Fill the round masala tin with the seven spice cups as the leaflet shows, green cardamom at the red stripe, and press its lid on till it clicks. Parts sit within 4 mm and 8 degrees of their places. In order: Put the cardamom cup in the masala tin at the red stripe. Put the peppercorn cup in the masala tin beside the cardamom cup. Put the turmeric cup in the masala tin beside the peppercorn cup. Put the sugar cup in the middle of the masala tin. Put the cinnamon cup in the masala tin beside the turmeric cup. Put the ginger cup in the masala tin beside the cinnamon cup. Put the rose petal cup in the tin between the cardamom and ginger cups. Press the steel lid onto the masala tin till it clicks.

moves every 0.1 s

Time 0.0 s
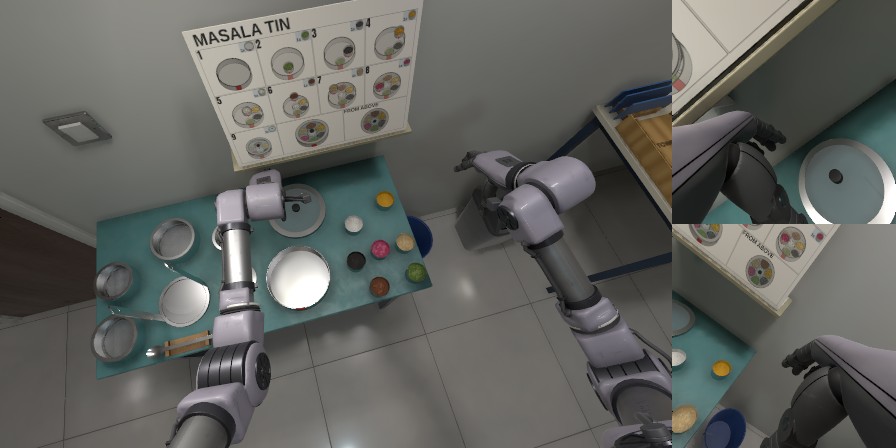C569 R576662330500600500474500597096t515488623i526605624m505606625r484606622l460602603e611636234 L460697342500600500527500404096t515512623i526395624m505394625r484394622l460398603e460640237

hold
R500502500 L500502500
R500508500e500509500 L500508500e500509500
R500517500e500517500 L500517500e500518500
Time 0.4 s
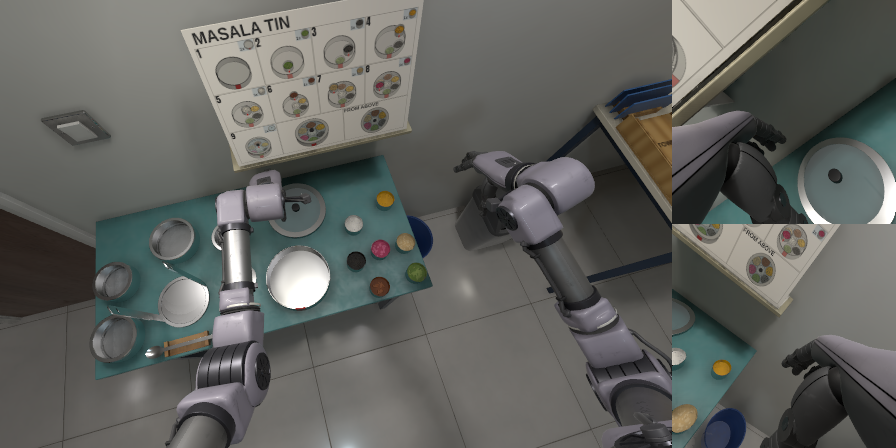C569 R576662330500600500474500597096t515488623i526605624m505606625r484606622l460602603e611635234 L460697342500600500527500404096t515512623i526395624m505394625r484394622l460398603e460638237

R500524499e499524499 L500524499e500523500
R500526500e498524498 L500526500e499521501
R500526500e498524499 L500525501e499521501
R500524500e499523500 L500523500e500522500
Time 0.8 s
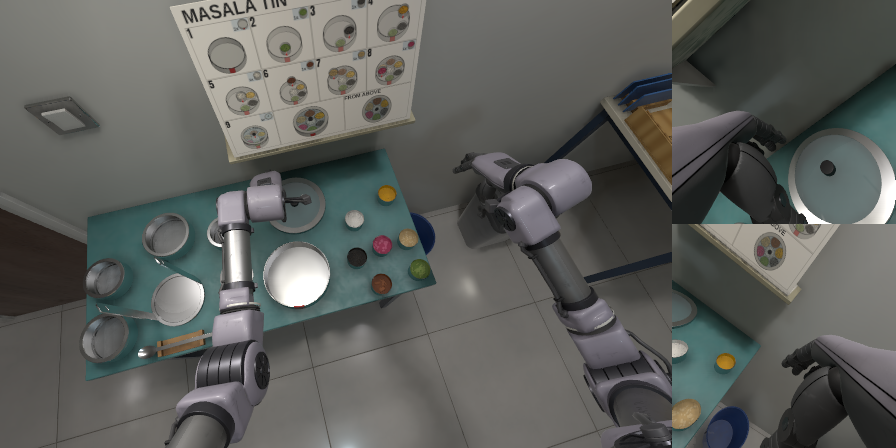C569 R576663330500600500474500597096t515488623i526605624m505606625r484606622l460602603e610636233 L460699342500600500527500404096t515512623i526395624m505394625r484394622l460398603e460638237

R500522500e500522500 L500522500e500522500
R500521500e500521500 L500522500e500522500
R500519500e501521501 L500520500e500522500
R500514500e504518503 L500514500e502522499
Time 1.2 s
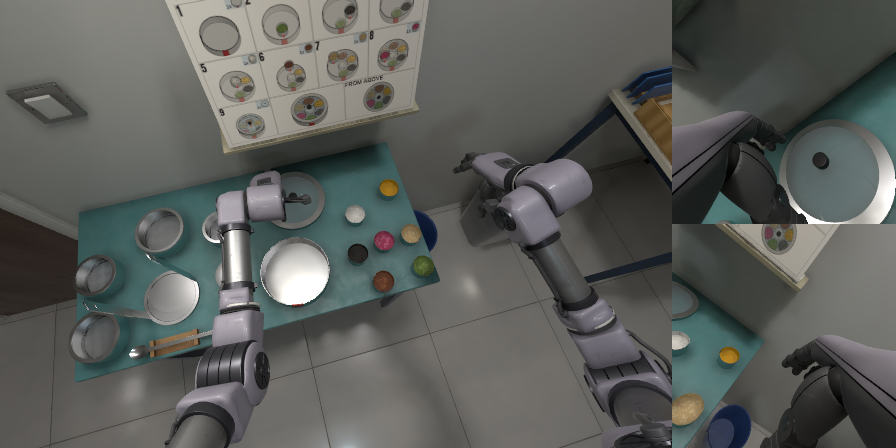C569 R576663330500600500474500597096t515488623i526605624m505606625r484606622l460602603e611636233 L460698342500600500527500404096t515512623i526395624m505394625r484394622l460398603e460638237

R500507500e503511502 L501507500e501514499
hold
R500500501
hold
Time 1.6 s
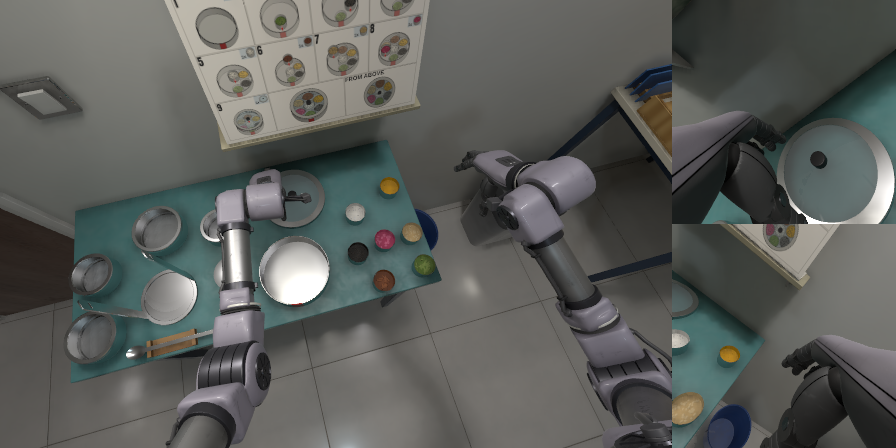C569 R576661330500600500474500597096t515488623i526605624m505606625r484606622l460602603e611636234 L461697342500600500527500404096t515512623i526395624m505394625r484394622l460398603e460640237

hold
hold
B498495500
B495485500
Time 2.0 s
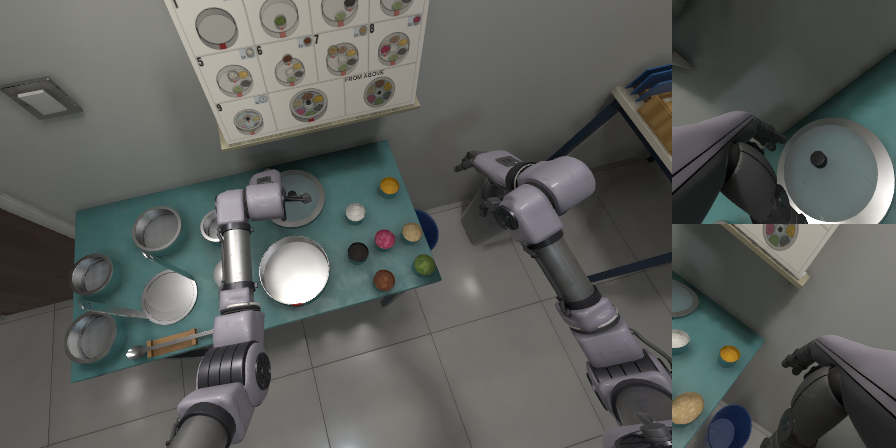C569 R575662330500600500474500597096t515488623i526605624m505606625r484606622l460602603e611636234 L460697342499600500527500404096t515512623i526395624m505394625r484394622l460398603e460640237

B491473500
B486461500
B483452500
B480444500
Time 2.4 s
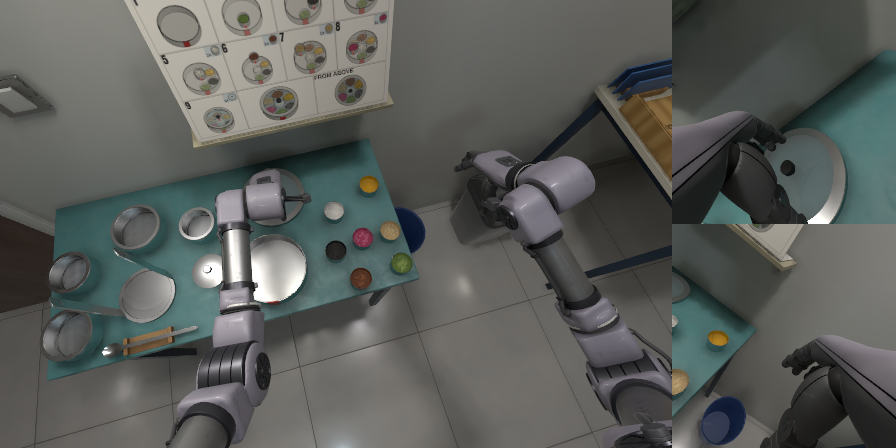C569 R576662330500600500474500597096t515488623i526605624m505606625r484606622l460602603e608636234 L460697342500600500527500404096t515512623i526395624m505394625r484394622l460398603e457640237

B478439500
B477436500
B478436500
B478436500
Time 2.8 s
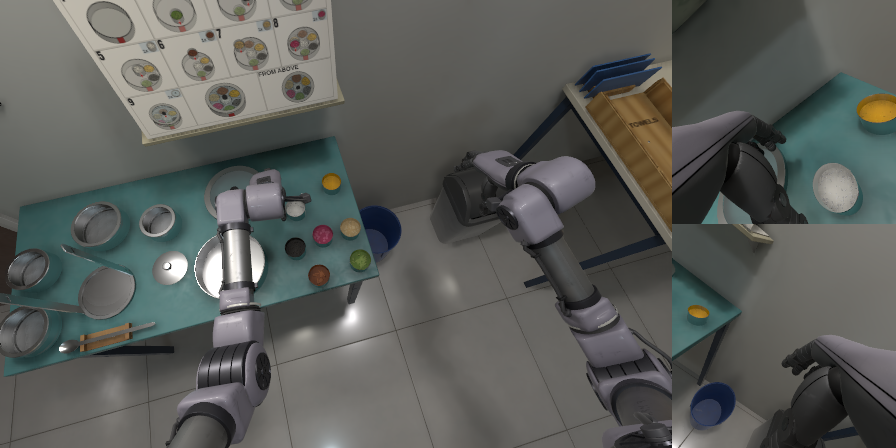C569 R576662330500600500474500597096t515488623i526605624m505606625r484606622l460602603e608636234 L460697342500600500527500404096t515512623i526395624m505394625r484394622l460398603e457640237

B479441500
B481448500
B484456500
B488466500
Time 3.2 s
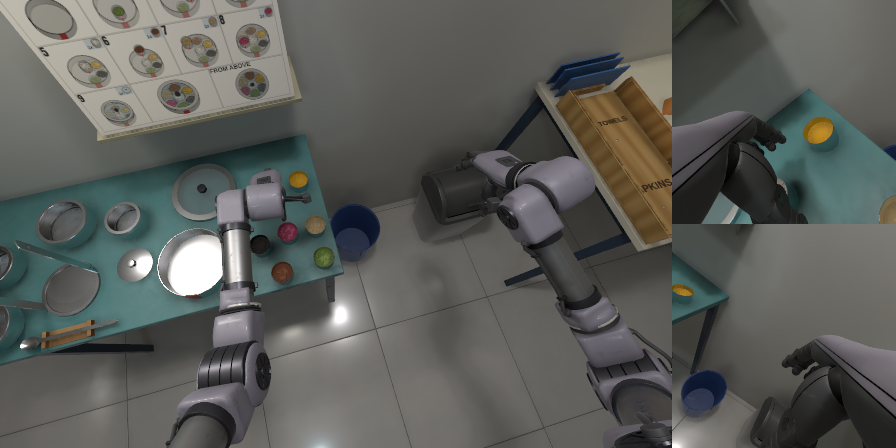C569 R576662330500600500474500597096t515488623i526605624m505606625r484606622l460602603e609636234 L461697342500600500527500404096t515512623i526395624m505394625r484394622l460398603e458640237

B492476500
L498500500 B496489500
B499497503
B500501510
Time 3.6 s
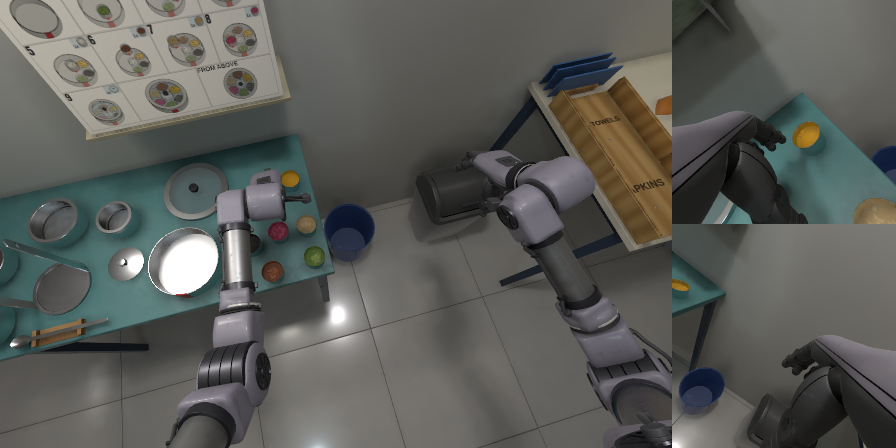C569 R576662330500600500474500597096t515488623i526605624m505606625r484606622l460602603e612636234 L460697342500600500527500404096t515512623i526395624m505394625r484394622l460398603e460640237

B500501520
B500500530
B500499540
B500499548
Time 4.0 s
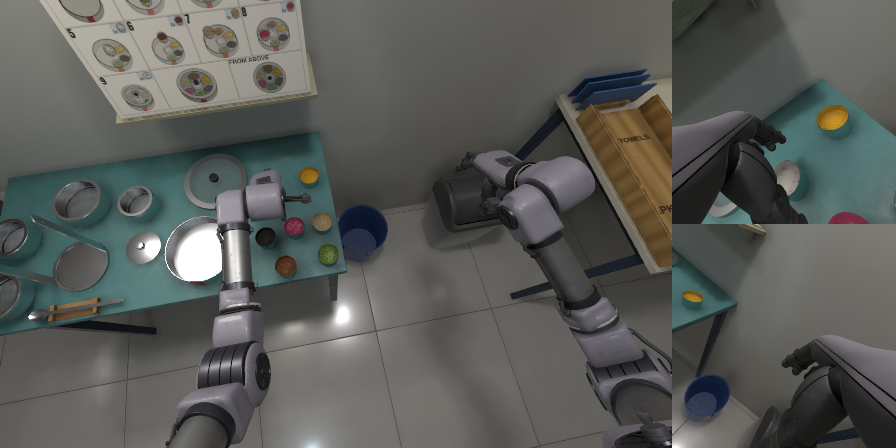C569 R576662330500600500474500597096t515488623i526605624m505606625r484606622l460602603e612636232 L460697342500600500527500404096t515512623i526395624m505394625r484394622l460398603e461640238

B500500557
B500500563
B500500570
B500500575
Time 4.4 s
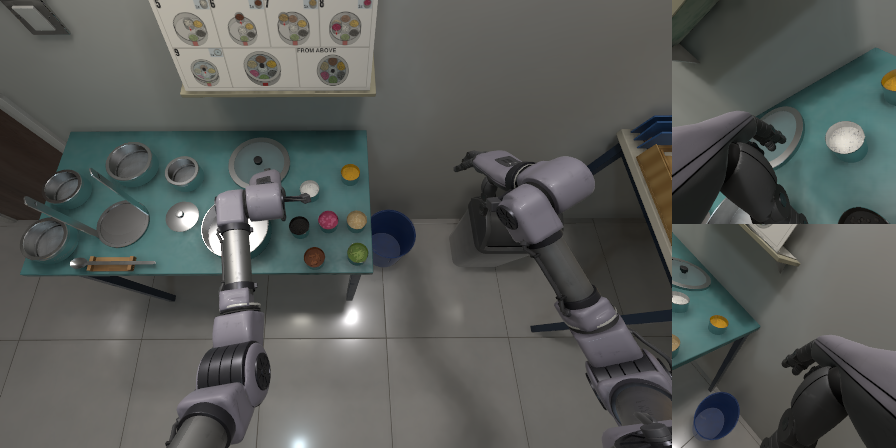C569 R576662330500600500474500597096t515488623i526605624m505606625r484606622l460602603e612636231 L461697342500600500527500404096t515512623i526395624m505394625r484394622l460398603e461640238

B500500580
B500500582
B500500585
B500500585
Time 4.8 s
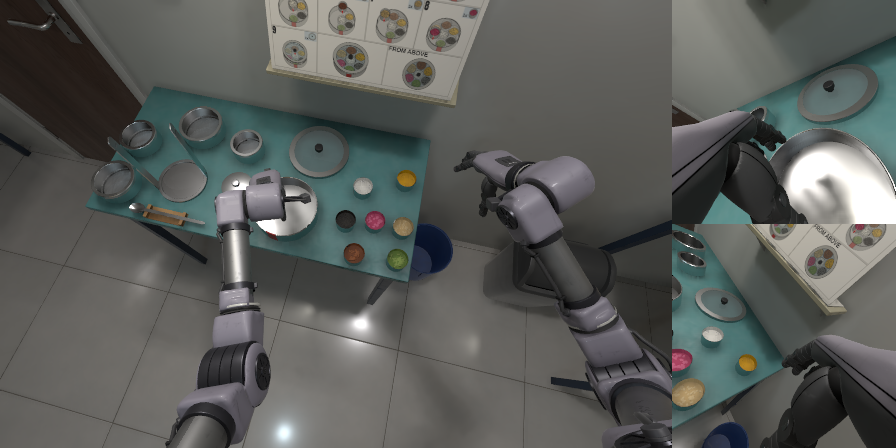C569 R576662330500600500474500597096t515488623i526605624m505606625r484606622l460602603e612637231 L460697342500600500527500404096t515512623i526395624m505394625r484394622l460398603e461640238

B500500583
B500500582
B500500579
B500500577
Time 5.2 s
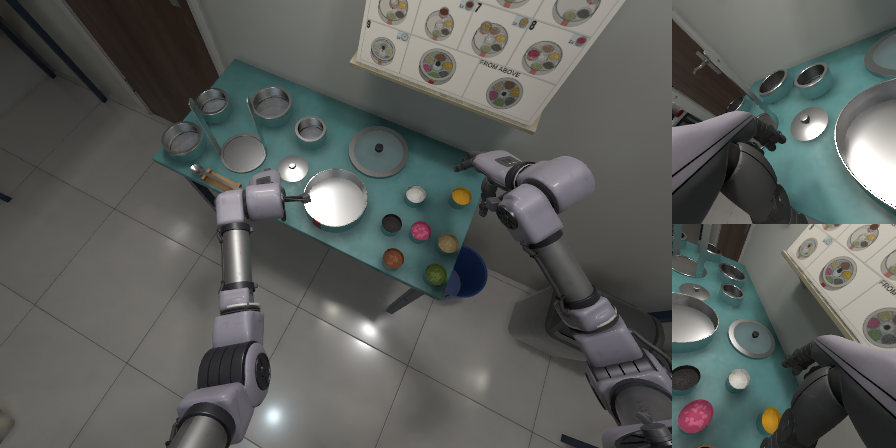C569 R576662330500600500474500597096t515488623i526605624m505606625r484606622l460602603e612637231 L460697342500600500527500404096t515512623i526395624m505394625r484394622l460398603e461640238

B500500572
B500500566
B500500557
B500500551
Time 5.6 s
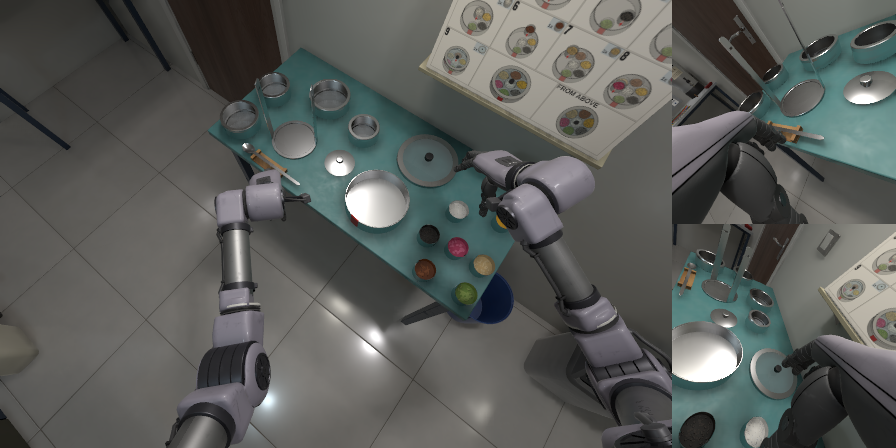C569 R576662330500600500474500597096t515488623i526605624m505606625r484606622l460602603e612637232 L460697342500600500527500404096t515512623i526395624m505394625r484394622l460398603e461640238

B500500541
B500500531
B500500522
B500500513
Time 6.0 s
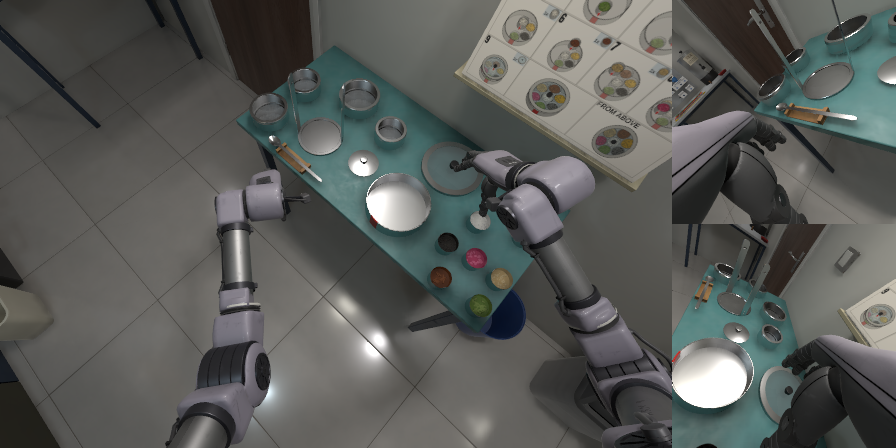C569 R576662330500600500474500597096t515488623i526605624m505606625r484606622l460602603e611636233 L460697342500600500527500404096t515512623i526395624m505394625r484394622l460398603e460640237

hold
hold
hold
hold
hold
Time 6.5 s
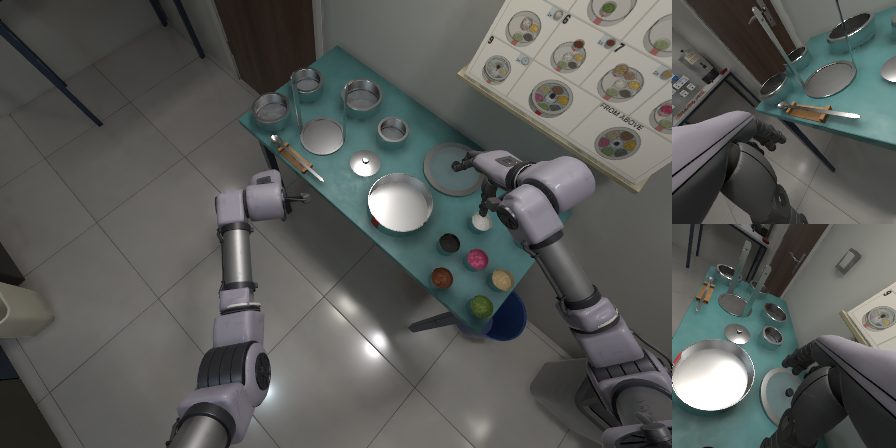C569 R576662330500600500474500597096t515488623i526605624m505606625r484606622l460602603e611636234 L460697342500600500527500404096t515512623i526395624m505394625r484394622l460398603e460640237

Rm500499500
Rm500488501r501494501l500499500
Rm500457488r503467498l504482506
Rm500442464r505439474l510452499
Ri500499500m500454454r504444453l512438474
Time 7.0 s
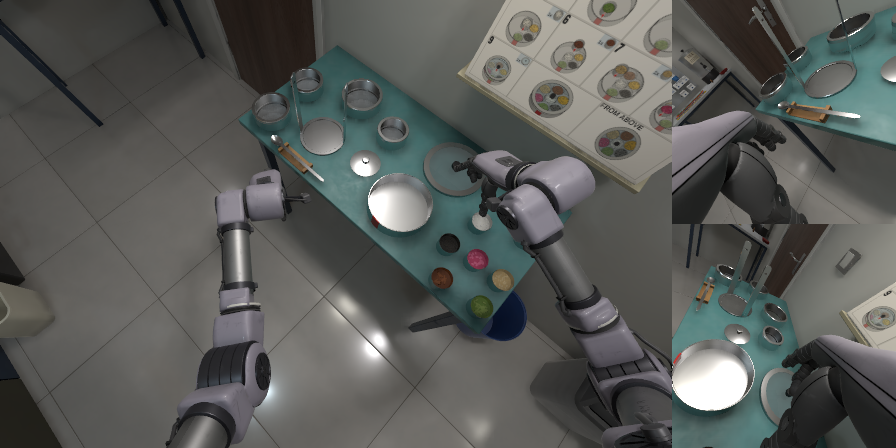C569 R576662330500600500474500597077t515488623i526605624m505555604r488558611l467569608e611636234 L460697342500600500527500404096t515512623i526395624m505394625r484394622l460398603e460640237

Rm500478464r502468449l508456454
Rr500492468l503482458
Rm500498493
Rm500500495r500499495l500500493
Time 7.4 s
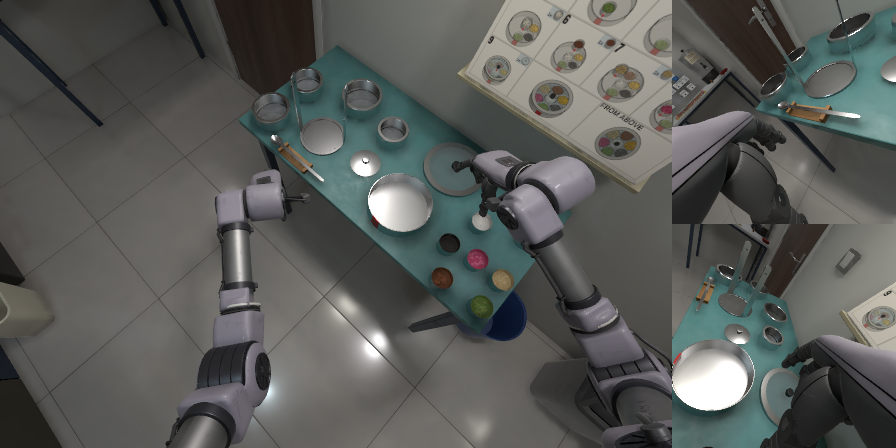C569 R576662330500600500474500597071t515488623i526604624m505543577r489540568l473538561e611636234 L460697342500600500527500404096t515512623i526395624m505394625r484394622l460398603e460640237

R501502496500501500500t500503501i499493501r500500498
R504505488500503500500t500506501i499489501m500500498
R507510476500506500500t500509501i499487501
R511514465500509500500t500511500i500494500
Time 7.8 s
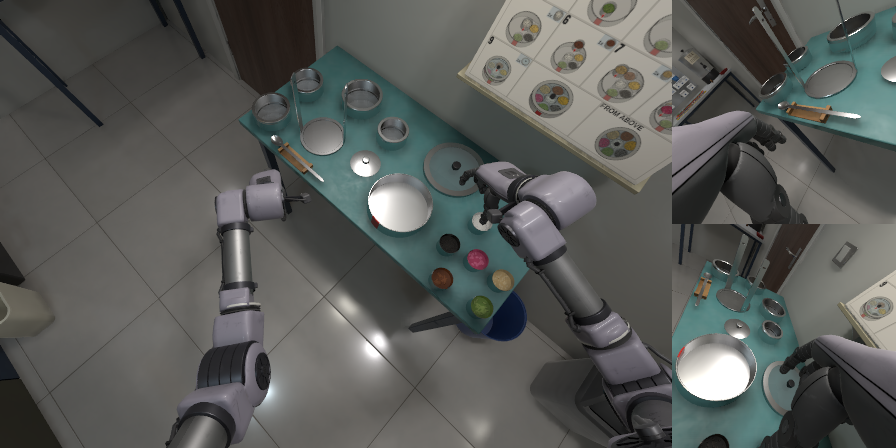C569 R578664323500600500480500598058t515495624i525592626m505544574r489540566l473537560e615635229 L460697342500600500527500404096t515512623i526395624m505394625r484394622l460398603e460640237

R513518458500511500500t500507500i500495500
R514521454500512500500t500510501i499490500m500500499r500500499l500500499
R514523452500512500500t500502500i500499500m500500501r500499500
R514524453500512500500t500506500i500495500m500499500r500500499
